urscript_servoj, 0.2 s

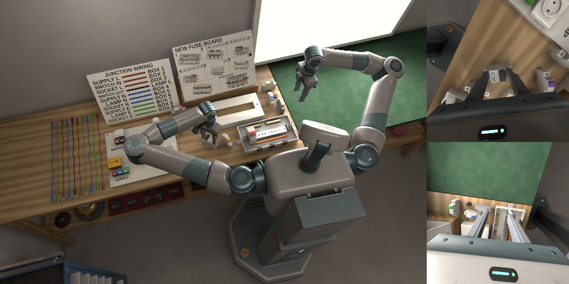R joints 100 39 -80 118 -75 100 -13, 505 -163 212, 0 1 -100, -100 -7 0, 56. L joints 95 65 -98 136 -91 86 -153, 425 310 63, 0 0 -100, 69 73 0, 56. Torso joints 617. Base. Camera -301 381 1408, 46 -6 -88, -18 -98 -3
servoj([1.7481, 0.6858, -1.3931, 2.0527, -1.3116, 1.7493, -0.2340]) # right
rq_move(143) # right
servoj([1.6554, 1.1355, -1.7064, 2.3694, -1.5899, 1.5062, -2.6640]) # left
rq_move(142) # left
set_torso([0.617])
set_base([0.000, 0.000, 0.0000])

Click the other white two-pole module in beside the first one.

servoj([1.6555, 1.1363, -1.7061, 2.3691, -1.5884, 1.5064, -2.6654]) # left
rq_move(222) # left
set_base([0.000, 0.000, 0.0003])
